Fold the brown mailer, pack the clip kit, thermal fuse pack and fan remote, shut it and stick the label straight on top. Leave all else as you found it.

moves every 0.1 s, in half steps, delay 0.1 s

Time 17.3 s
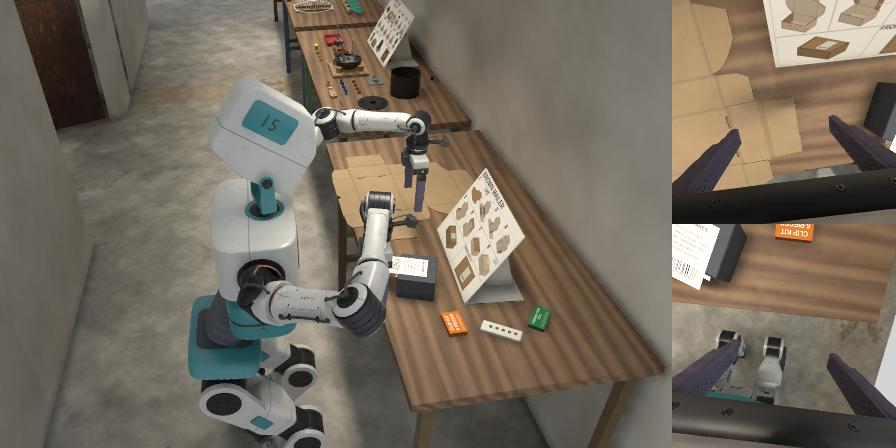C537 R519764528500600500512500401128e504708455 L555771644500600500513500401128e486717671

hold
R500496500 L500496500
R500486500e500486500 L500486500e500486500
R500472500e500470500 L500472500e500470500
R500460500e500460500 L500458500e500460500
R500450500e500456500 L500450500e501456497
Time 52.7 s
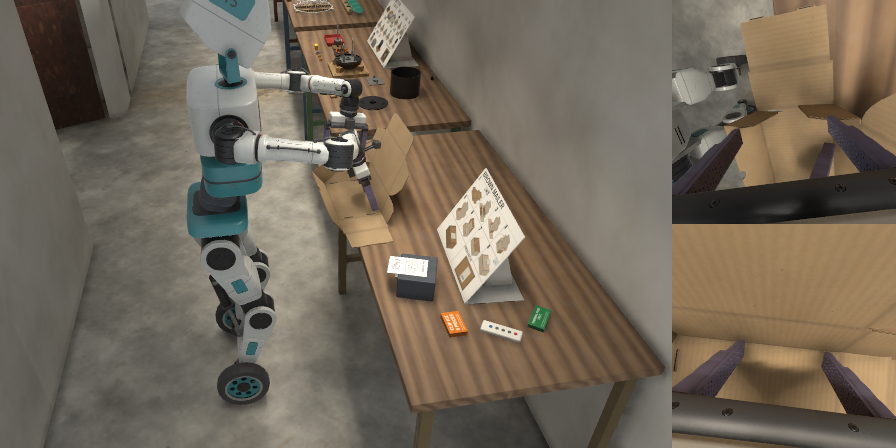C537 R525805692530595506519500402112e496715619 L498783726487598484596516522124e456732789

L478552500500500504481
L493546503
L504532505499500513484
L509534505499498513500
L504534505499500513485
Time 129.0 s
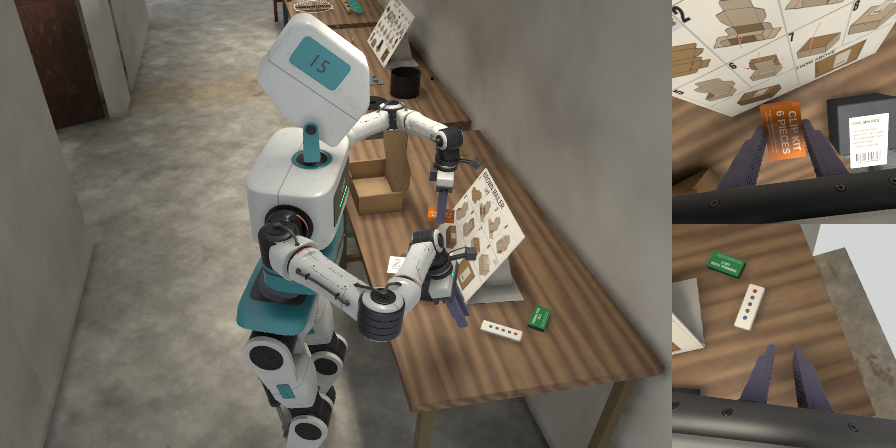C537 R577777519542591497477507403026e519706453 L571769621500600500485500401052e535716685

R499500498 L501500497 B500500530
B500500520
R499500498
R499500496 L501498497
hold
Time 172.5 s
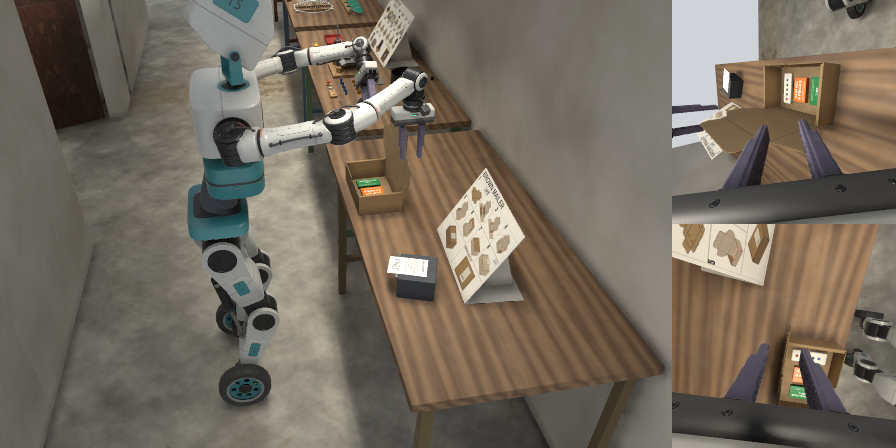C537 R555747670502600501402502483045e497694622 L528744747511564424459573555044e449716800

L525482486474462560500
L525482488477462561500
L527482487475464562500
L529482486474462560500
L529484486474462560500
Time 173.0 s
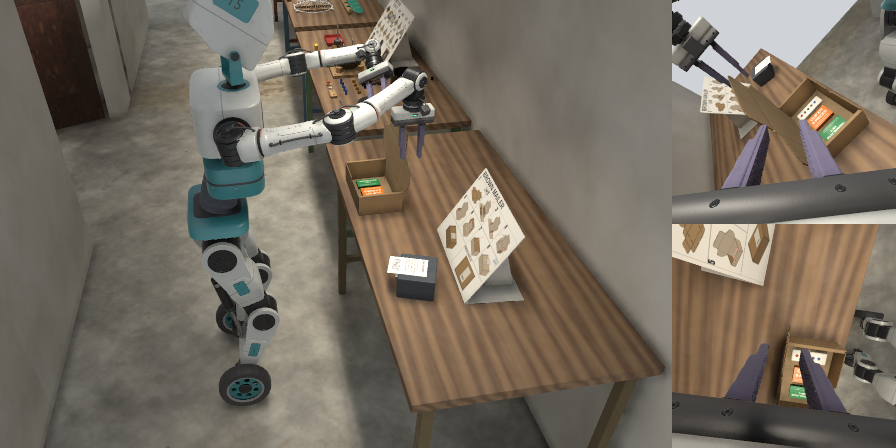C537 R554747670502600501402502483045e497694622 L535740744507550413414546520044e456715792

L530482488474462560500
L530482488476464559500
L521488494482474542500
L510496498492488518500
hold
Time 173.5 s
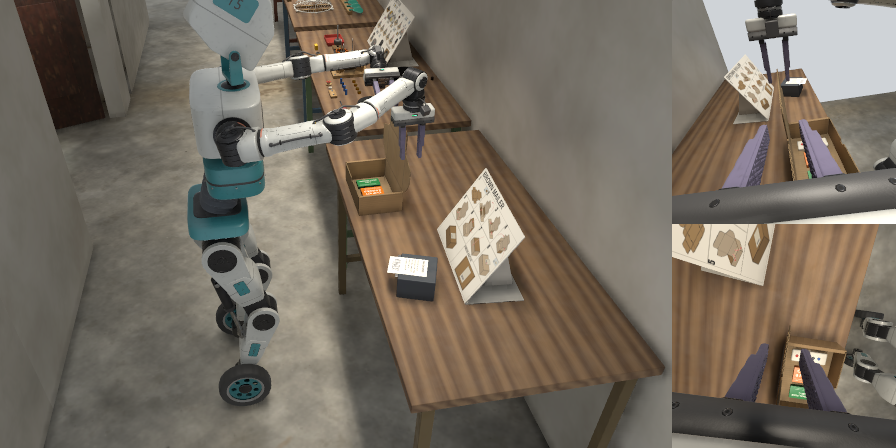C537 R555747670502600501402502483045e497694622 L542735741515534407402495483044e459717789

hold
R500516500499500503500 L502500478488500496500
R497532499500502504500 L507500457476500494500
R497540499500502504500 L509502451470500495500
R499538496498502505500 L507500452470498495500
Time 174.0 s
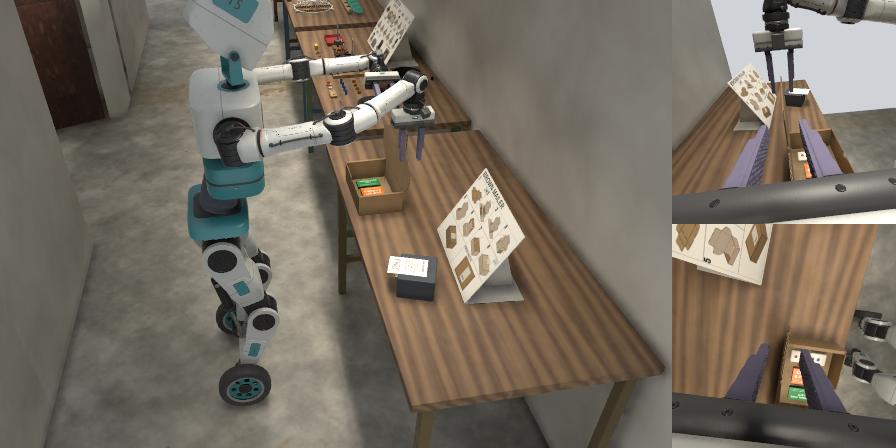C537 R554751670500600500401500483045e497696622 L543735737515525405402495483044e459721788

R499536498498502505500 L506500455470498495500
R498534501500502504500 L505500459472498494500
R499522498 L505500474481498497500
R499508498501500502496 L503500490493498498496
L500498500500500500500
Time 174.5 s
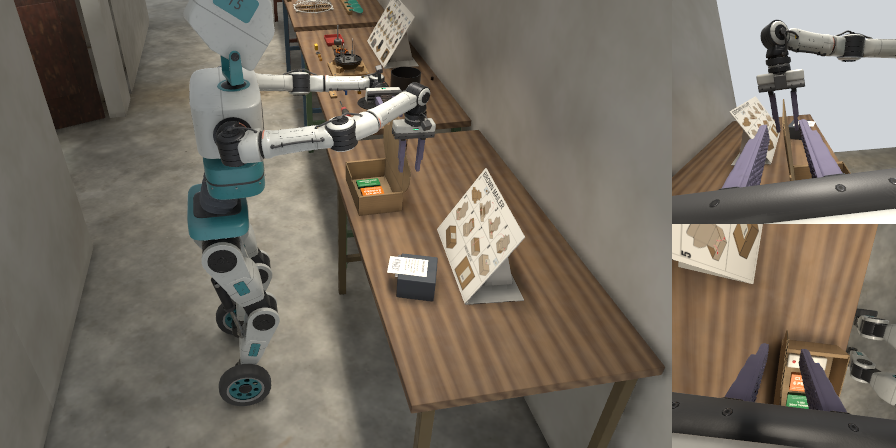C537 R554760669496600499401496485045e498701624 L545735726517500402402495483044e459732785

hold
hold
R500500500500500500496
L500500500500500500496
R500500500500500500496
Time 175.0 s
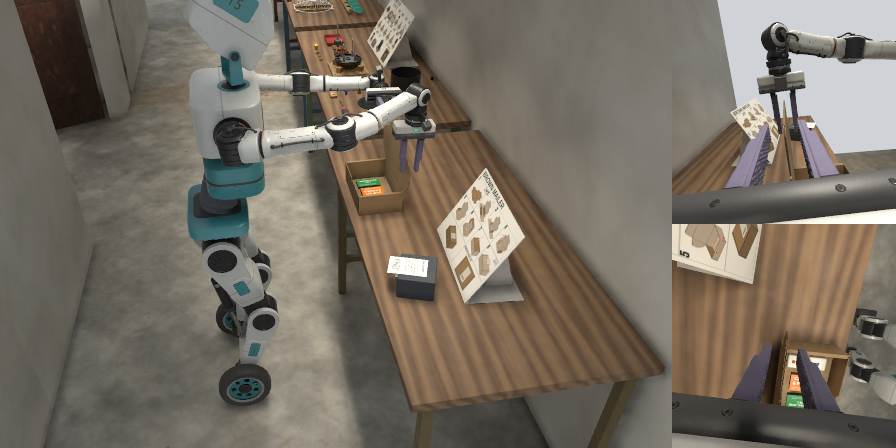C537 R554760669496600500401496485037e498701624 L545735726517500402402495483040e459732785

L500500500500500500496
R500500500500500500496
L500500500500500500496
R500500500500500500496
L500500500500500500496
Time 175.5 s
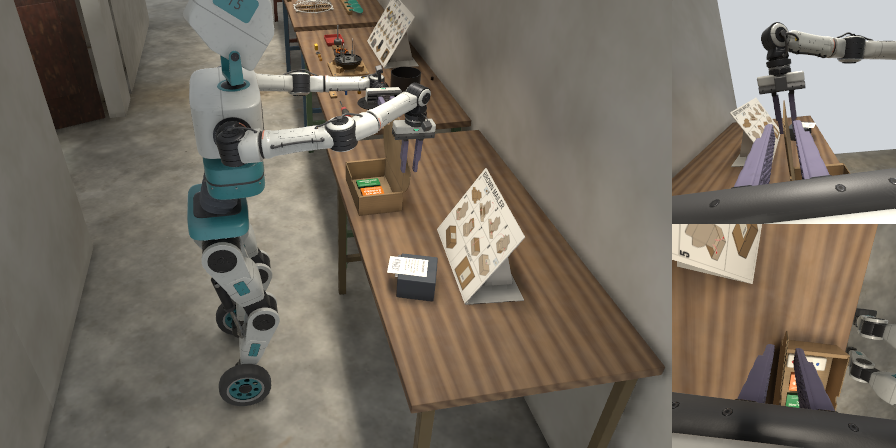C537 R554760669496600499401496485029e498701624 L545735726517500402402495483028e459732785

R500500500500500500496
L500500500500500500496
R500500500500500500496
L500500500500500500496
R500500500500500500496
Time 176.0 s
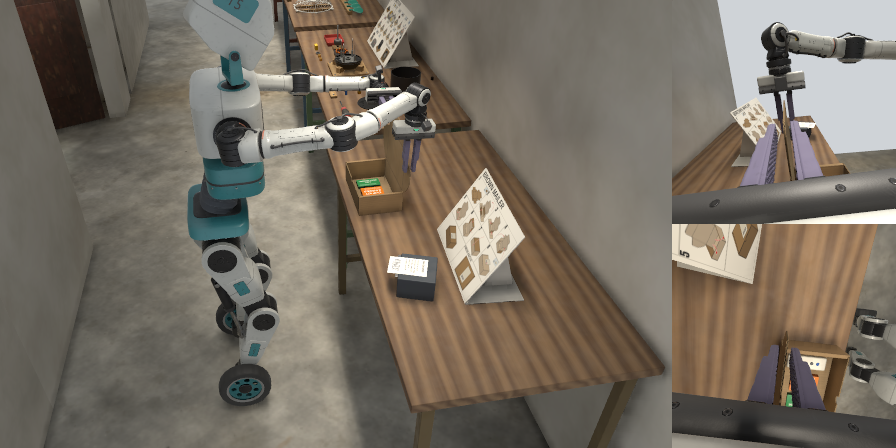C537 R554760669496600499401496485017e498701624 L545735726517500402402495483020e459732785

L500500500500500500496
R500500500500500500497
L500500500500500500497
R500500500500500500497
L500500500500500500497
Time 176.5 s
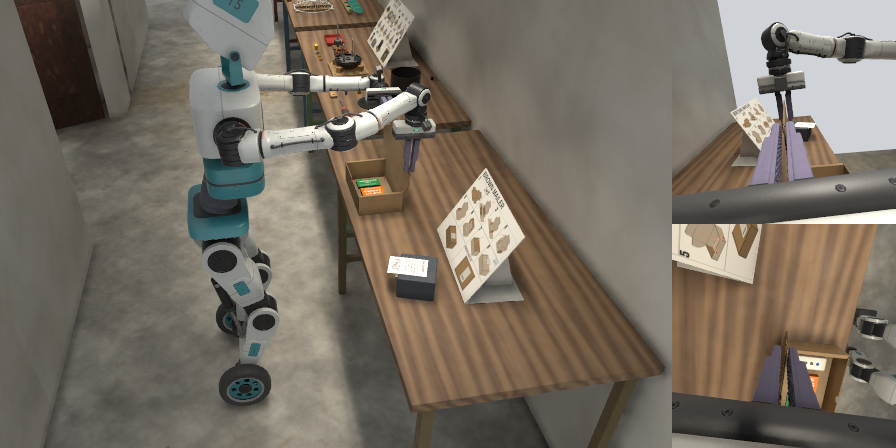C537 R554760669496600499401496485010e498701624 L545735726517500402402495483008e459732785

R500500500500500500497
hold
R500500500500502500500 L497500499500500494500
R497498499500510500500 L484502498506500467497
R494498500499520498500 L470504495511500440500
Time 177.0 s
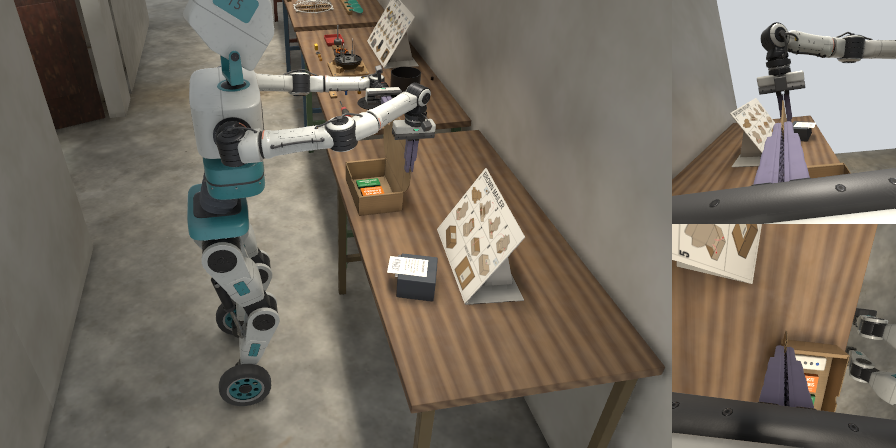C537 R554760669496600499401496485002e498701624 L545735726517500402402497483003e458732785

R491498499497524499506 L465510494512500427500
R491500499498524501500 L465514494515500423506
R492500501499524503500 L468522495514500421500
R490500502499524503500 L470526495514500421500
R490500502498524501500 L475530497514502421500
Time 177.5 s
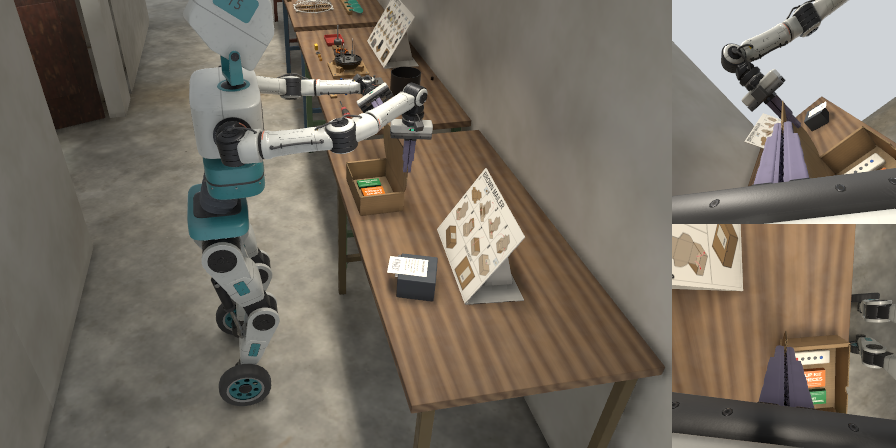C537 R552760669496600499400496508002e498701620 L535738724518500402426566486002e447741792

R490500502498524501500 L480534497513502424500
R492500501499524503500 L486536497513502424500
R492500501499524503500 L488540498515500423500
R493500503498524501500 L496540500513500424500
R491500504498524501500 L500540500513500424500
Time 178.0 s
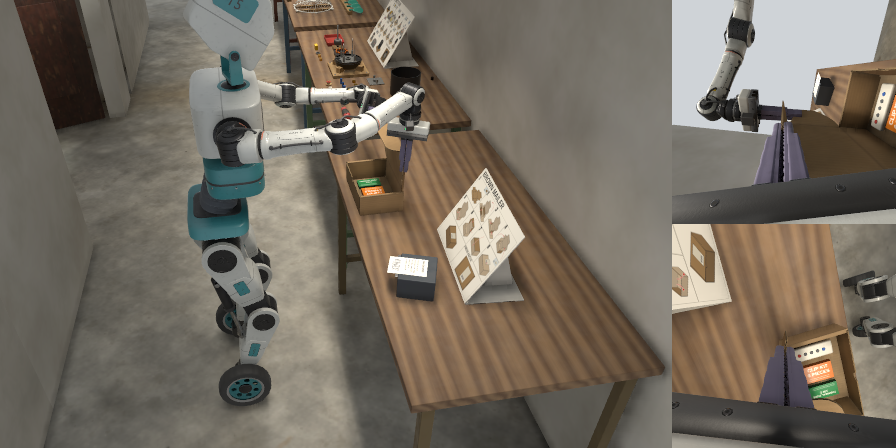C537 R549760670496600500404496528002e498701619 L531746723518500402482598497003e444748791

R493500503498524501500 L506540500515500423500
R493500503498524501500 L512538502515500423500
R493500503499524503500 L516536502513500424500
R493500503498524501500 L520534503513500424500
R493500505498524501500 L525530503515500423500
